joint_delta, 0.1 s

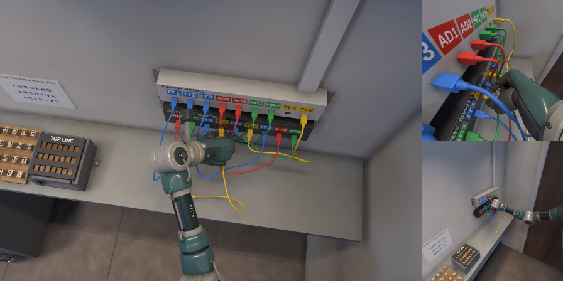R joints 51 13 -29 74 -15 -94 121, 741 -220 1063, 66 1 -75, -4 -100 -5, 2, tips 14 34 124, 18 57 126, 7 45 63, -11 43 56, -22 42 51. Torso joints 788. Base. Camera 308 -257 2076, 38 6 -93, 15 -99 0

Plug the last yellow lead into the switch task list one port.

R505497499488500509501498t503517494i501481492m500500501r500500500l501500500 B500500500
